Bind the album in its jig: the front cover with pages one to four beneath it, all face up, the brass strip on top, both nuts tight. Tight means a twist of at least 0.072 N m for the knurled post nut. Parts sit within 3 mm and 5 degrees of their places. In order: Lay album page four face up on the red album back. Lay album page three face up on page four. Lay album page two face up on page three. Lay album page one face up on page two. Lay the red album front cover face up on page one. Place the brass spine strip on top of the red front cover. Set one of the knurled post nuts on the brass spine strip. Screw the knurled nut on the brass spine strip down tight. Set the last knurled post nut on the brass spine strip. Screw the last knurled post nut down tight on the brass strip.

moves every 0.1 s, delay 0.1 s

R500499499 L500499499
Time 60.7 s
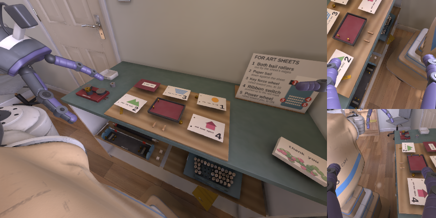C544 R557523276409532527532514594126t500426646i500574647e621504194 L455538307564576501500502400126t500575646i500426647e373520270 E537545

R500498499 L500498499
R499494498e501498500 L499494499e499496503
R499489498e501495500 L499490498e499492504
R500485498e501490500 L500486498e498488505
R500482499e501487500 L500482498e498484505
R500479499e500484500 L500478499e498480505
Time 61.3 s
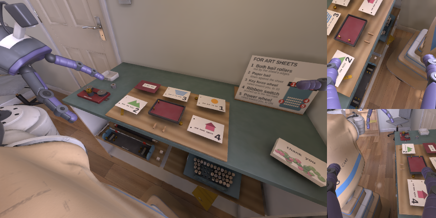C544 R557522277409532527532514594126t500426646i500574647e621505194 L455538307565576501500502400126t500575646i500426647e373521272 E537545

R499475499e500483500 L500474499e499477505
R499475499e500483501 L500474499e499477504
R500476499e500482500 L500477499e499479503
R500479498e499482500 L500480499e499481503
R500481498e500484500 L499481499e499482503
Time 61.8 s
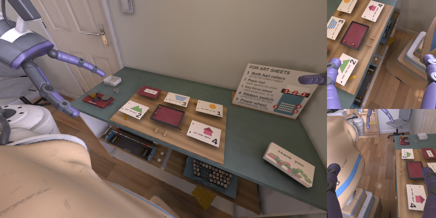C544 R558521278409532527533514594126t500426646i500574647e622507196 L457537309565576501500502400126t500575646i500426647e374520276 E537545

R500482499e500483500 L499481499e499482502
R500481499e500482501 L500481499e499482502
R499481499e500483501 L500481499e499482503
R500481499e500484500 L500481498e499482503
R500480499e500482500 L500480498e499481502
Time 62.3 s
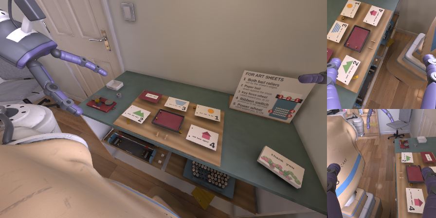C544 R559521279409532527532514594126t500426646i500574647e623507197 L457537310564576501500502400126t500575646i500426647e374520278 E537545

R500480498e500482500 L500480499e499480502
R500478499e500481500 L500478499e499479502
R500479499e500481501 L500479499e499480502
R500479499e500480501 L500479499e499480502
R500479498e500481500 L500478499e499479502
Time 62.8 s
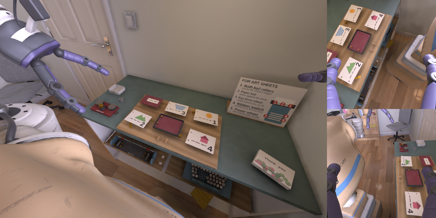C544 R560521281409532527532514594126t500426646i500574647e623507198 L458537311565576501500502400126t500575646i500426647e374518280 E537545

R499479498e500481500 L500478499e499480502
R500479499e500481500 L500479498e499480502
R500479499e500480501 L500479498e499480502
R500478499e500480501 L500478499e500479502
R500478498e500480501 L499477499e500479502
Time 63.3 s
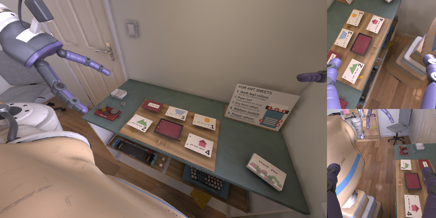C544 R561521281409532527532514594126t500426646i500574647e624509199 L459537312565576501500502400126t500575646i500426647e375520281 E537545

R500479498e500481500 L499478499e500480502
R500479498e500482501 L500479498e500480503
R500478499e500481501 L500479498e500479503
R500478499e500480501 L500479499e500479502
R500479499e500480501 L500478499e500479502
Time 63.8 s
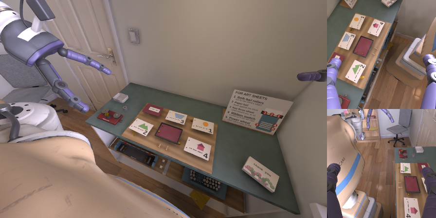C544 R561521282409532527532514594126t500426646i500574647e624510199 L459537312564576501500502400126t500575646i500426647e375520283 E537545

R500479498e500481501 L500479498e500480503
R500478498e500481501 L500479498e500480503
R499481498e501482501 L500481499e500482503
R499485499e501483501 L500484499e499484503
R500490499e501489501 L500490498e499490503
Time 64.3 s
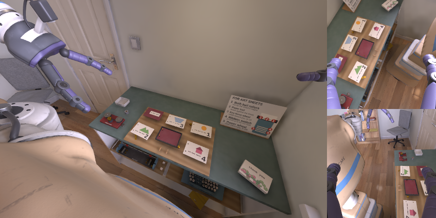C544 R561522282409532527532514594126t500426646i500574647e625510200 L460538313565576501500502400126t500575646i500426647e375520284 E537545

L500494498
R500497498
hold
hold
hold
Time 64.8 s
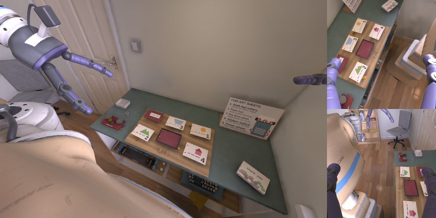C544 R561523283409532527532514594126t500426646i500574647e625511200 L460539313564576501500502400126t500575646i500426647e375522285 E537545

B500502502
B499508507
B499516515
B498525524
B497533532
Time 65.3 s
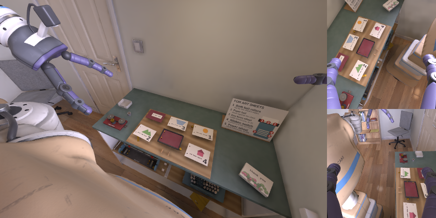C544 R561523283409532527532514594126t500426646i500574647e623511202 L460539313564577501500502400126t500575646i500426647e372522285 E537545

B496540539
L497499500 B495546545
B494552550
B493556555
B493559558
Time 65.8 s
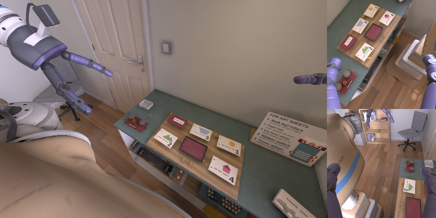C544 R561523282409532527532514594126t500426646i500574647e624511200 L459539313564577501500502400126t500575646i500426647e374522285 E537545

B493561560
B493561560
B492562560
B493560558
B494556554
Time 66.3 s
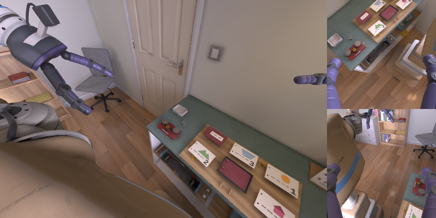C544 R561523282409532527532514594126t500426646i500574647e625511200 L459539313564576501500502400126t500575646i500426647e374522284 E537545

B494552551
B494548547
B495541540
B497533532
B498526526
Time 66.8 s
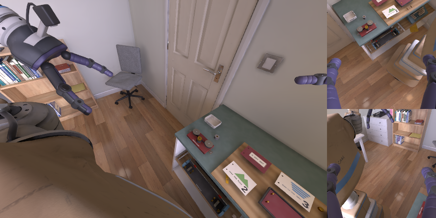C544 R562523282409532527532514594126t500426646i500574647e626511199 L460539313565576501500502400126t500575646i500426647e376522284 E537545

B498518518
B499509508
hold
hold
hold
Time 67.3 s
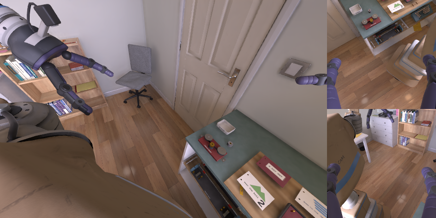C544 R562523282409532527532514594126t500426646i500574647e626511199 L460539313565576501500502400126t500575646i500426647e376521285 E537545

hold
hold
hold
hold
hold
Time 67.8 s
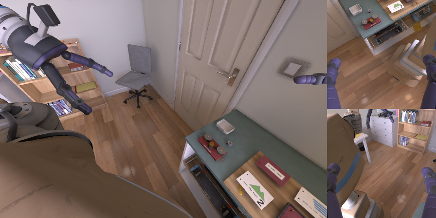C544 R561523283409532527532514594126t500426646i500574647e625511200 L460539313565576501500502400126t500575646i500426647e375522285 E537545

E497502
E478513
E448531
E418549
E404558
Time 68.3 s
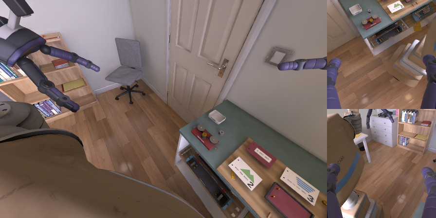C548 R555522291407532515521514597126t500426646i500574647e628510216 L450538308564576509512502401126t500575646i500426647e369520270 E530549

E411554
E438538
hold
hold
hold
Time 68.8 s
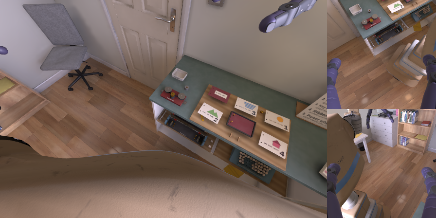C561 R531518310407532481485514598126t500426646i500574647e625507266 L427534290557576531546502411126t500575646i500426647e364517225 E509562

hold
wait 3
Rt500497498i500504498
Rt500488493i500512494
Rt500479486i500522487
Rt500478483i500524484
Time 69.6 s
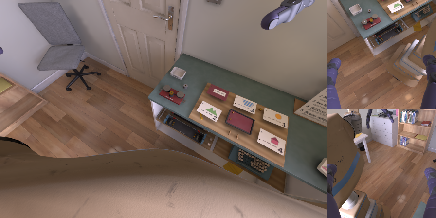C561 R530518311407532480484514598126t500421644i500578645e625506269 L426534289556576532548502412126t500575646i500426647e365517223 E508562

Rt500485487i500518487
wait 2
Ri500501499
hold
R500499499
R497500500499501500500
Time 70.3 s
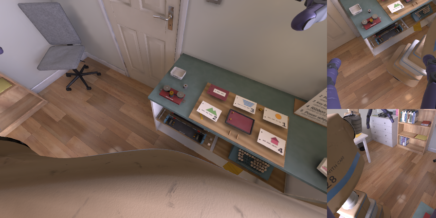C561 R530518311407532480484514598126t500399627i500602629e625506269 L426534289556576532548502412126t500575646i500426647e365517223 E508562

R494502501497503501500
R490503503495505501500
R487504505493506501500e498510508
R484506506492507501500e497514511
R481508508490509502500e497515511
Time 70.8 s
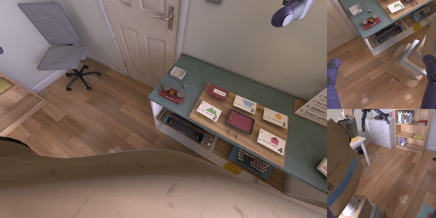C561 R525520313406530484490521597126t500399627i500602629e624509271 L426534289556576532548502412126t500575646i500426647e365517224 E508562

R479509509488511502500e496517512
R478511510487513502500e495521513
R478512512486515503500e495525513
R479512512485517504500e495529512
R481513513483518504500e494532512
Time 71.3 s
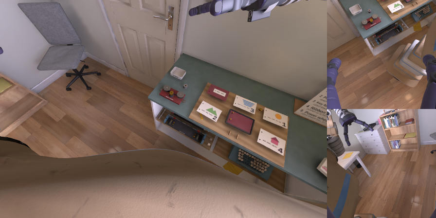C562 R513526319403524498508542590126t500399627i500602629e622519278 L426534289556576532548502412126t500575646i500426647e365517223 E508562

R485514515483519505500e494533511
R490514517482522506500e493538507
R496514519482524507500e491543506
R505514521482526508500e491546502
R515515524481530510500e490549498
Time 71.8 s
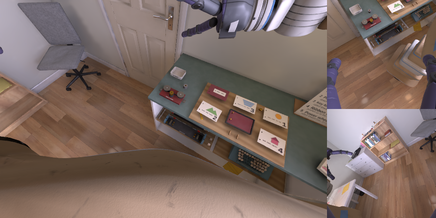C562 R506533329405519527532570563126t500399627i500602629e618538283 L426534289556576532548502412126t500575646i500426647e365517223 E508562

R526516526482533512500e489551493
R540519528482536514500e487553488
R554522527483538515500e487553482
R571528524484543516500e485553476
R586534517485546516500e484550471
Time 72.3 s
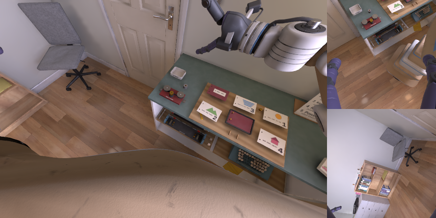C562 R524544345433516572535593512126t500399627i500602629e612565278 L426534289556576532548502412126t500575646i500426647e365517224 E508562

R600538506486550516500e483549467
R613532501488557526500e479543465
R619525496490563543500e476535469
R625540480489571556500e473531472
R609553461490569561500e474524477
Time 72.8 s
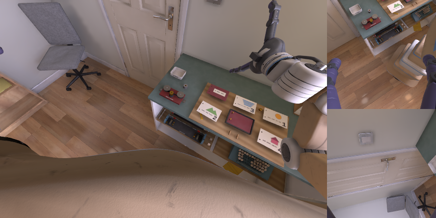C561 R580561350509526596476594477126t500399627i500602629e603589260 L426534289556576532548502412126t500575646i500426647e365517224 E508562

R582542460502562564500e483513487
R556522473517554559500e492504497
R547515479524552554500e495502500
R544518478525552552500e495502499
R540522475525553550500e494503498
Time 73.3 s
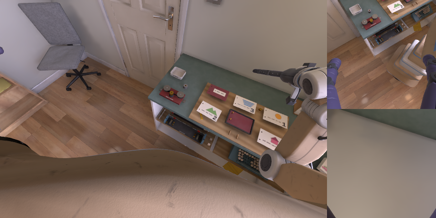C561 R623582333548559565415512552126t500399627i500602629e592598252 L426534289556576532548502412126t500575646i500426647e365517224 E508562

R536525472524553547500e493503497
R531526471522551542500e493503496
R527528469521552540500e493503495
R522529468519551537500e493504495
R517530468517548534500e493504495
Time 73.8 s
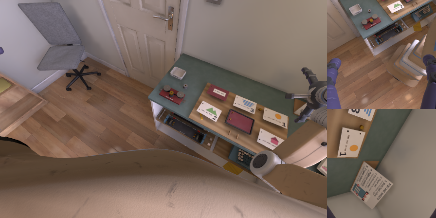C561 R641598317544576548514442580126t500399627i500602629e586600251 L426534289556576532548502412126t500575646i500426647e365517224 E508562

R514529468515547531500e493503494
R510528469513544528500e494503494
R507527470511541525500e493503494
R504526471509539523500e494503495
R502522474507535520500e495502495
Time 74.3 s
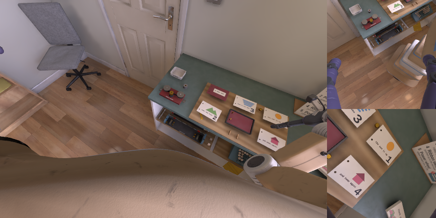C561 R647614300533587537590460515126t500399627i500602629e581601249 L426534289556576532548502412126t500575646i500426647e365517224 E508562

R501519477506531517500
R500517480505527515500
R499515483504523513500
R498512485503519510500
R498509488502515508500e495501499
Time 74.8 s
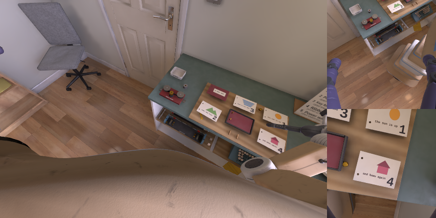C561 R647624289524592532593489464126t500399627i500602629e578602247 L426534289556576532548502412126t500575646i500426647e365517224 E508562

R499506491501510505500
R500503495501505503500
hold
R500499500500501500500
R500499500
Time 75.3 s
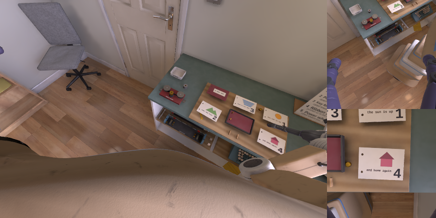C561 R646629285520593531584500445126t500399627i500602629e577602247 L426534289556576532548502412126t500575646i500426647e365517224 E508562

hold
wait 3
R501498498
hold
hold
hold
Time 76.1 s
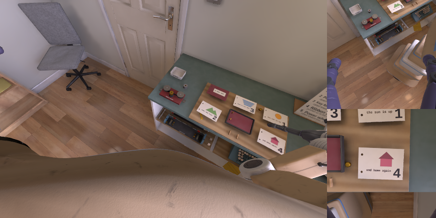C561 R647628285520593531583500445126t500399627i500602629e577602246 L426534289556576532548502412126t500575646i500426647e365517224 E508562

R500506499t500512511i500487509
R499514499
R499521499t500512510i500488508
R500526500t500507505i500491505
R500528500t500507505i500491506
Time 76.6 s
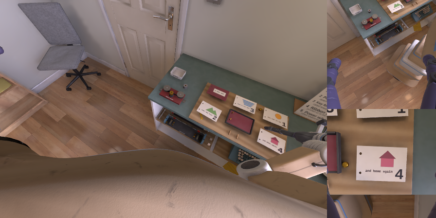C561 R646636285520593531583500445126t500412638i500589637e575603246 L426534289556576532548502412126t500575646i500426647e365517224 E508562

R499529499t500504502i500493504
R499523499t500515506i500476509
R500516499t500506503i500491504
R500508499t500514505i500479506
Rt500494497i500510496
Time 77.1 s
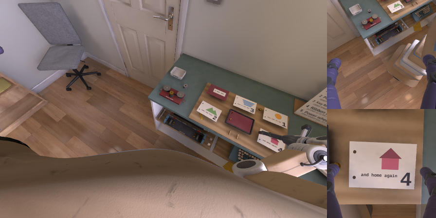C561 R646648285520593531583500445126t500425645i500571646e571603246 L426534289556576532548502412126t500575646i500426647e365517224 E508562

Rt500492497
hold
hold
hold
hold
Ri500501500
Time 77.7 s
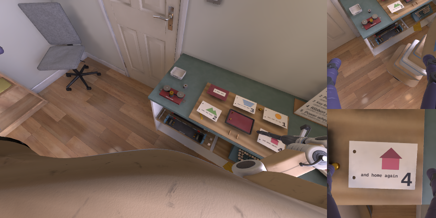C561 R646648285520593531583500445126t500418642i500580643e570603246 L426534289556576532548502412126t500575646i500426647e365517224 E508562

R501502499
R502509500501500499500
R503515501503500498500
R502516501
R502512500t500510504i500492504
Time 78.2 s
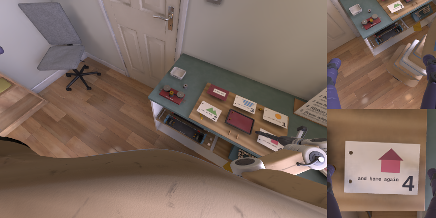C561 R647653285522592533583500445126t500418642i500581642e569602248 L426534289556576532548502412126t500575646i500426647e365517224 E508562

R501506499t500513504i500488504
R501502499t500508503i500498501
Rt500502502i500494503
Rt500505503i500488505
Rt500511504i500480506
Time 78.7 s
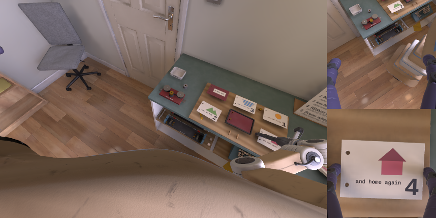C561 R647656285522592533583500445126t500428646i500575646e569602248 L426534289556576532548502412126t500575646i500426647e365517224 E508562

Ri500483505
R500500499t500512503i500483505
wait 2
R501499499
R500494500
R498483501
R492473505
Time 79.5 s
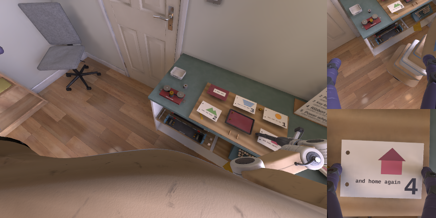C561 R647655285522592533583500445126t500430647i500572647e569602248 L426534289556576532548502412126t500575646i500426647e365517224 E508562

R480470515500499500500
R468475524
R459485529501498500500
R456495532
R454500534501498501500
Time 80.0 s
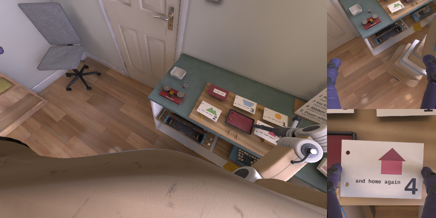C561 R637643293522592533584499446126t500430647i500572647e567604238 L426534289556576532548502412126t500575646i500426647e365517224 E508562

R458504531
R467510524
R478513516501499501500
R490508507
R497501502
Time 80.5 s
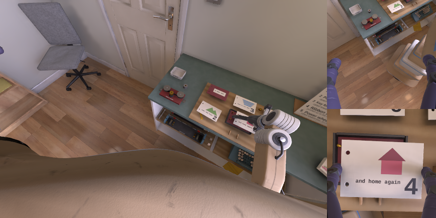C561 R615646309521592533585499447126t500430647i500572647e575605229 L426534289556576532548502412126t500575646i500426647e365517224 E508562

hold
hold
R500500504
R498500508
R497500509
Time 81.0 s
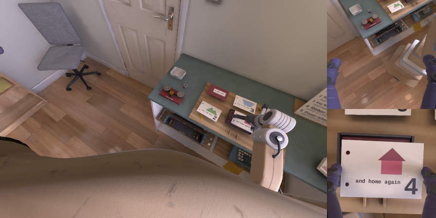C561 R613647311521592534585500448126t500430647i500572647e574605230 L426534289556576532548502412126t500575646i500426647e365517224 E508562

R498500508
R499501505
R499502502
R500502501
R500503500
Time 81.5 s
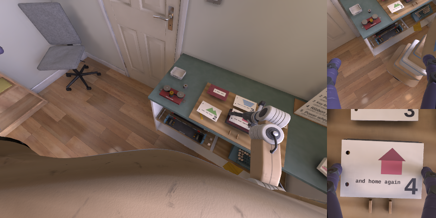C561 R612648314521592534585500448126t500430647i500572647e576605232 L426534289556576532548502412126t500575646i500426647e365517224 E508562

R500505499
R501505499t500508502i500487503
Rt500503501i500496502
Rt500499500i500501499
R501500499t500497499i500503498
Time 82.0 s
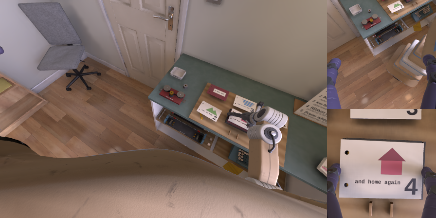C561 R612650315521592534585500448126t500429647i500572647e575605233 L426534289556576532548502412126t500575646i500426647e365517224 E508562

Rt500496498i500505497
Rt500492496i500508496
Ri500506497
hold
Rt500498499
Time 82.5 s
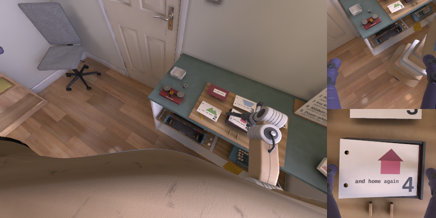C561 R612650315521592534585500448126t500420643i500580643e575605233 L426534289556576532548502412126t500575646i500426647e365517224 E508562

hold
hold
R503496498
R505493497
R506494497
R506496498
